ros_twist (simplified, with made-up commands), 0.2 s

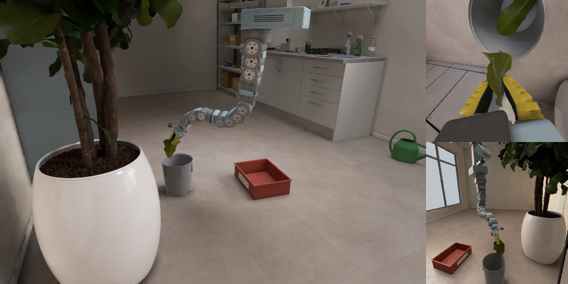R 705 -29 439, 59 1 -80, -67 56 -49, 20. Base. Camera -375 1509 1150, 41 -84 -36, -90 -44 -1

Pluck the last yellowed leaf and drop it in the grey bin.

twist: {linear: {x: -0.047, y: -0.166, z: -0.103}, angular: {x: -0.12, y: 0.67, z: -0.14}}
gripper: {position: 0.008}
cmd_vel: {linear: {x: 0.000, y: 0.000}, angular: {z: 0.00}}
